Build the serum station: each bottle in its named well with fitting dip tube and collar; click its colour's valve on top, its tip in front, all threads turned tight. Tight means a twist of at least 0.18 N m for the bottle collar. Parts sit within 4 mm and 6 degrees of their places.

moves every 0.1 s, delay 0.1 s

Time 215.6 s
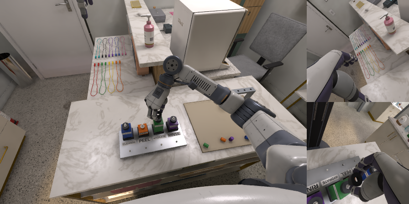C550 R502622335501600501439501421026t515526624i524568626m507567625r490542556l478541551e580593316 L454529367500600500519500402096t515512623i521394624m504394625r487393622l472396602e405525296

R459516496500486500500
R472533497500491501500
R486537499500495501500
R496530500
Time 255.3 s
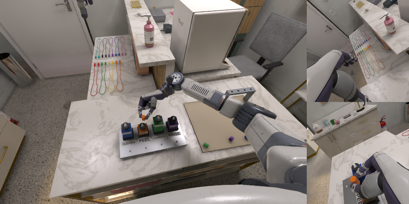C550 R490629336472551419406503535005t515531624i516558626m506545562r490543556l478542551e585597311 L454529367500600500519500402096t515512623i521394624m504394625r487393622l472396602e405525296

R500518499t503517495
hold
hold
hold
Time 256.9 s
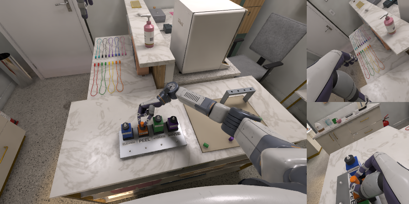C550 R489642337472550418406501533006t516531624i516559626m506545562r490543556l478542551e578601310 L454530367500600500519500402096t515512623i521394624m504394625r487393622l472396602e405525297

R500498500t500495500i500505500
R500486500t499491500i499511500m500499505r500498504l500499501
R499471500t499495500i499509500m500499504l501498505
R499459500501498501500t499499500i499505500m500499508r500498507l500499504
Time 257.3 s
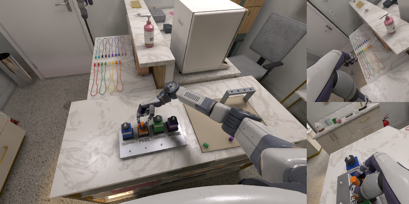C550 R489639336472550418406501533017t516524625i516567626m506544565r490542558l478541552e580600310 L454530367500600500519500402096t515512623i521394624m504394625r487393622l472396602e405525296

R501454500502495501500m500500504r500500504l500499503
R509463498504490501500m500501504r500500504l500500502
R519477496506486502500m500500502r500500502e506485508
R529492492507483503500m500500502r500500502l501500502e509489504
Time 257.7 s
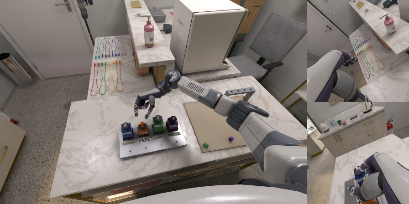C550 R491623336480554418403499524018t515524625i515570626m506544571r490541563l478540556e583594314 L454530367500600500519500402096t515512623i521394624m504394625r487393622l472396602e405525297

R536502490508482503500m500500502r500500502
R540508490507482502500m500500502l500500502
R541509489507482502500r500499501
R541510489507482502500m500500502
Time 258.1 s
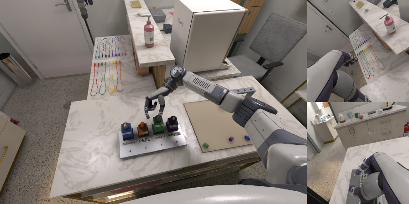C550 R505623332495561421400494502018t515524625i515570626m507544573r490541565l479540558e587592314 L454529367500600500519500402096t515512623i521394624m504394625r487393622l472396602e405525296

R540510489508482503500l501499501
R541510489508482503500
R542510488508482502500e518493494
R541509488507482502500e519492494
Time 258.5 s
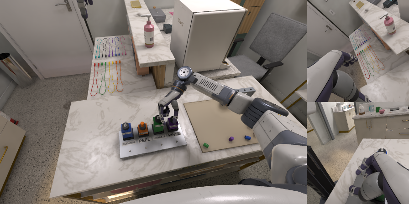C550 R524628327514571431404492473017t515524625i515570626m507544574r490540566l479539560e595590310 L454529367500600500519500402096t515512623i521394624m504394625r487393622l472396602e405525296

R541509488507482502500e519492493
R542510488507482502500
R542510488508482502500
R542510488508482502500
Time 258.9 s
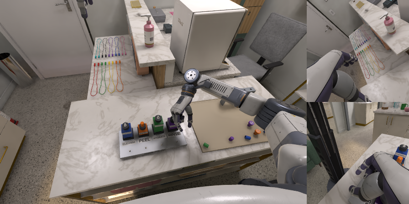C550 R540632323526577442413493452017t515524625i515570626m507544574r490540566l479539560e602587307 L454529367500600500519500402096t515512623i521394624m504394625r487393622l472396602e405525296

R541511488507482502500e523484490
R541517488507482502500e522483490
R539525489507483502500
R531535490505487502500
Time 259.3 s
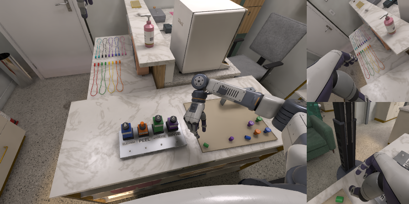C550 R558637319536584459428497430017t515524625i515570626m507544574r490540566l479539560e611582303 L454529367500600500519500402096t515512623i521394624m504394625r487393622l472396602e405525296

R521542493504491501500
R512539497
R504530500
R500517501
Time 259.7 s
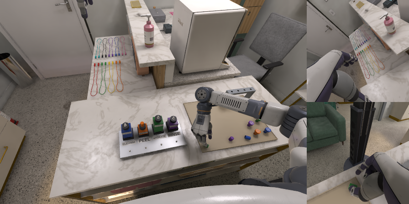C550 R567653316540587470439500421017t515524625i515570626m507544574r490540566l479539560e613585299 L454529367500600500519500402096t515512623i521394624m504394625r487393622l472396602e405525297

hold
hold
hold
R501506501500499501500
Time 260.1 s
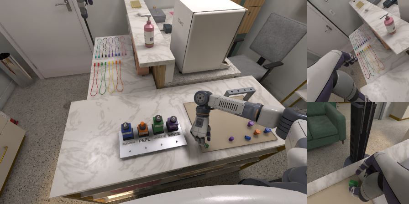C550 R568657316540587470439501421017t515524625i515570626m507544574r490540566l479539560e612587299 L454529367500600500519500402096t515512623i521394624m504394625r487393622l472396602e405525296

R502512502t500505500i500493500
R501515501
R500513501t500505500i501492500
R499508500t500505500i501492500
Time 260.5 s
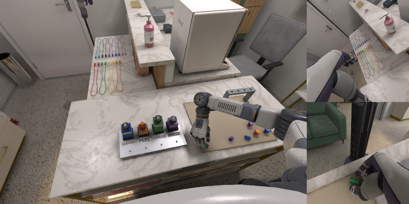C550 R568661317539587470439500421012t515528625i515565626m507544574r490540566l479539560e611588299 L454529367500600500519500402096t515512623i521394624m504394625r487393622l472396602e405525296

Rt500504500i501493500
Ri500496499
Rt500506498i501492497m500500499l500500499
Rt501512496i502487495m500500497r500500497l500500498
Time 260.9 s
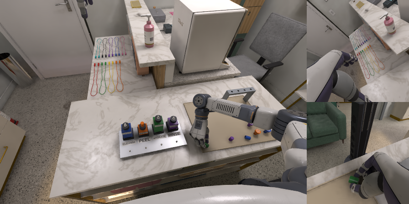C550 R568663317539587470439500420007t515530625i516560626m507544574r490540566l479539560e610589299 L454529367500600500519500402096t515512623i521394624m504394625r487393622l472396602e405525297

Rt501517494i503483494l501500497
Ri503484494m500500497r500500497
Rm500500497r500500497l501501497
R500498500m500500497r500500497
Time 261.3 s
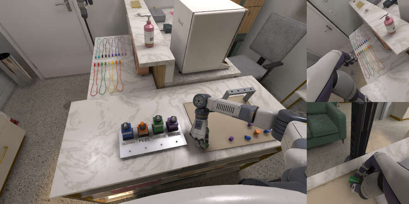C550 R568663317539587470439500420004t515532624i516558626m507544571r490540563l479539557e610589299 L454529367500600500519500402096t515512623i521394624m504394625r487393622l472396602e405525296

R497487501501500502500t502516495i502483494m500500497r500500497l500500498
R493474502503499505500m500500497r500500497l500500498
R487471504506499510500
R481475506509499514500m500500497r500501498l500501498
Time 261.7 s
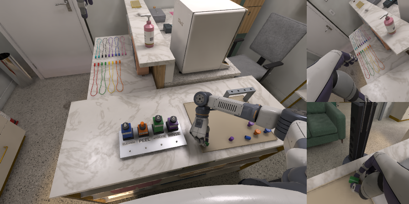C550 R566658317537589472440500420005t515532624i516558626m507544568r490540560l479539554e612587298 L454529367500600500519500402096t515512623i521394624m504394625r487393622l472396602e405525296

R478479507510499516500
R477480507510499517500e510489495
R477482507510498517500m500500497r499501498l500501499
R478482508511498516500
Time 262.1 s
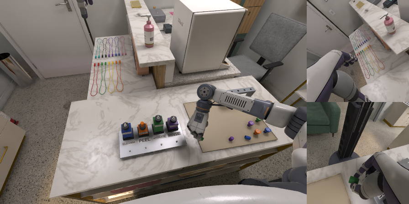C550 R557649320517597485441498419005t515532624i516558626m507544565r491540558l479540552e616583296 L454529367500600500519500402096t515512623i521394624m504394625r487393622l472396602e405525296

R478483507510499516500
R478482507510499517500m500501499r500502499l500501499
R478482507510499517500
R478483507510499516500
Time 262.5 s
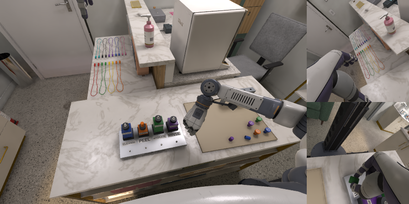C550 R547642324494600500444497417005t515532624i516558626m507545562r490542556l478541551e619580294 L454530367500600500519500402096t515512623i521394624m504394625r487393622l472396602e405525296

R477483507510499516500
R477483507511498517500
R478483507511498517500
R478484507510499517500
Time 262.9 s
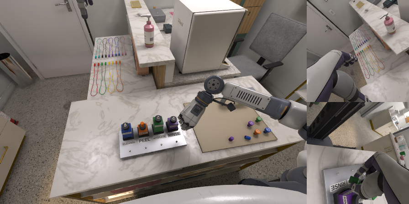C550 R537634328472595515446497416005t515532624i516558626m507545562r490543556l478542551e621580291 L454530367500600500519500402096t515512623i521394624m504394625r487393622l472396602e405525296

R478484507510499517500
R478484507510498516500
R477484508511498516500
R476485508511499517500e499505498
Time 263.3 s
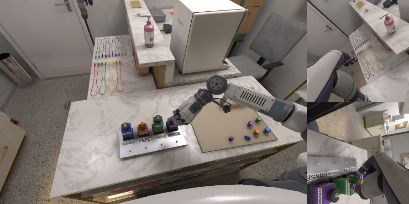C550 R527627331450582527449497414005t515532624i516558626m507545562r490543556l478542551e622581289 L454530367500600500519500402096t515512623i521394624m504394625r487393622l472396602e405525296

R477485507510499517500
R478485507510499516500
R478491508510499516500
R479500507510499515500
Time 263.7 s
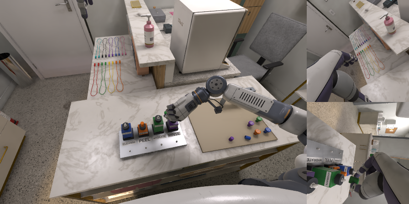C550 R516619335431561538451499413005t515532624i516558626m507545562r490543556l478542551e621585288 L454529367500600500519500402096t515512623i521394624m504394625r487393622l472396602e405525296

R485513505507499510500
R493520502503499505500
R498515500
hold
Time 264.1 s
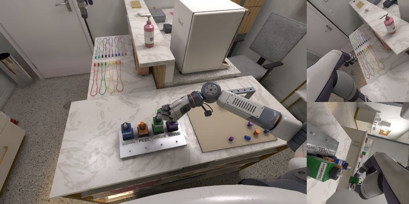C550 R510623337424549542452500412005t515532624i516558626m507545562r490543556l478542551e618591287 L454529367500600500519500402096t515512623i521394624m504394625r487393622l472396602e405525296

R501501500
hold
R500501500
R499503499
R499507499
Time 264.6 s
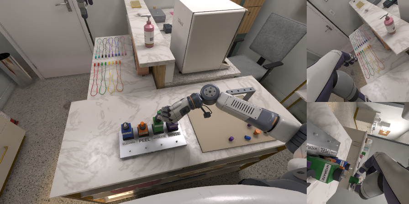C550 R510625337423549542452500412005t515532624i516558626m507545562r490543556l478542551e618592287 L454529367500600500519500402096t515512623i521394624m504394625r487393622l472396602e405525296

R499509499
R499509499
R500509500
R500509500
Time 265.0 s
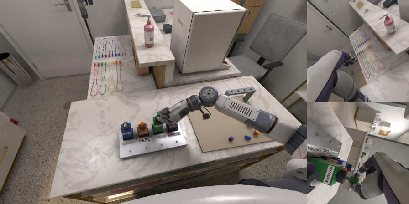C550 R510628337423549542452500412005t515532624i516558626m507545562r490543556l478542551e617593286 L454529367500600500519500402096t515512623i521394624m504394625r487393622l472396602e405525296

hold
R500502500
hold
hold
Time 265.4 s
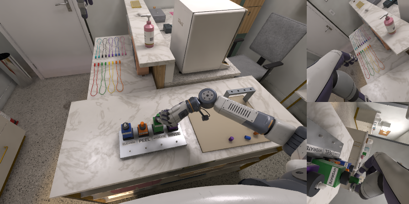C550 R510630337423549542452500412005t515532624i516558626m507545562r490543556l478542551e616594286 L454529367500600500519500402096t515512623i521394624m504394625r487393622l472396602e405525296

hold
Rt502510498i502490497
Rt500502500i500498500
Rt500498500i500502500
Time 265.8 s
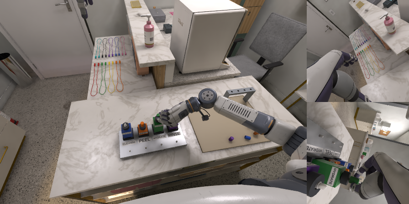C550 R510630337423549542452500412006t515531625i516559626m507545562r490543556l478542551e616594286 L454529367500600500519500402096t515512623i521394624m504394625r487393622l472396602e405525297

R500498500t500496500i499503500
R500486500t500493499i499510499m500500502r500499501l500499501e504491504
R502473500500501500500t501491500i500511499m500497504r500499502
R511469499497504498500t501497500i500507499m500499505r500498506l501498505
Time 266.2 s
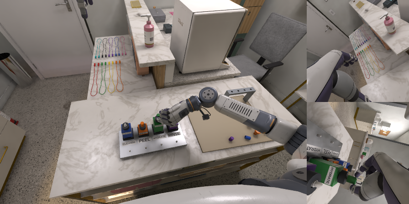C550 R510625337424549542452500412017t514524624i515567626m507545564r490542557l478541551e618591287 L454529367500600500519500402096t515512623i521394624m504394625r487393622l472396602e405525296

R521474496493507497500i500502500m499499508r500499504l501499503
R531487495490511495500t500502500l501499506
R537502494488513494500m500500503r500498503l500499504
R539509495488513494500m500500502r500498503l500499504
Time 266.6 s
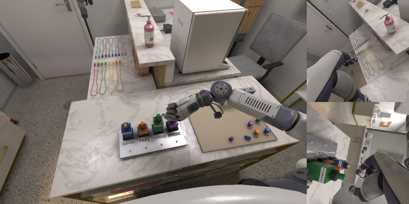C550 R520619335432558545442494419018t515524624i515570626m506543571r490541561l479540556e624584283 L454529367500600500519500402096t515512623i521394624m504394625r487393622l472396602e405525296

R539511495488513494500m500500502r500499503
R538511495488513494500
R538510495488514494500m500500502r500501501
R539510495488514494500r500501501
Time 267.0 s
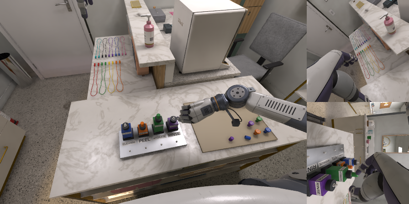C550 R538624332448572545425486436017t515524624i515570626m506543573r490539564l478539559e634568273 L454529367500600500519500402096t515512623i521394624m504394625r487393622l472396602e405525296

R539511495488514494500r500501501
R539511496488513494500r500500501
R538511496487513494500r500500501
R538511496488513493500
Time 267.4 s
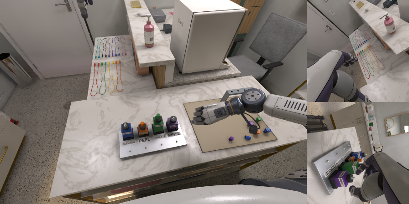C550 R555629330462584540413483454017t515524624i515570626m506543574r490540566l478539559e638555269 L454529367500600500519500402096t515512623i521394624m504394625r487393622l472396602e405525296

R539511496488514493500
R539511495488514494500
R538510496488513494500
R539511496487513494500
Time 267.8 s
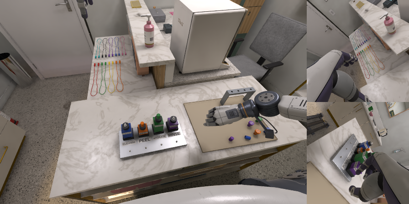C550 R569633328475592532405484473017t515524624i515570626m506543574r490540566l478539559e638546267 L454529367500600500519500402096t515512623i521394624m504394625r487393622l472396602e405525296

R538511496487513494500
R539512496488513493500
R539511496488514493500
R539511496488514493500
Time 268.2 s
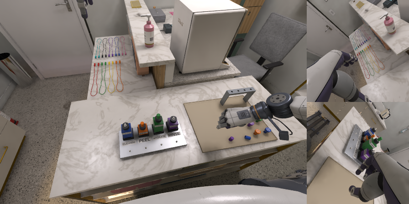C550 R586638326489598518401490493017t515524624i515570626m506543574r490540566l478539559e638540266 L454529367500600500519500402096t515512623i521394624m504394625r487393622l472396602e405525296

R538514497488513494500
R534524497490511495500
R527533498492509495500
R516534498495506497500
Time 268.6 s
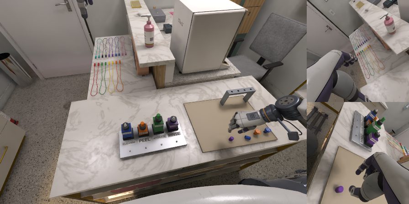C550 R602648324499600502401499513017t515524624i515570626m506543574r490540566l478539559e638543267 L454529367500600500519500402096t515512623i521394624m504394625r487393622l472396602e405525296

R506527500
R501516500
R499505500500500499500
hold
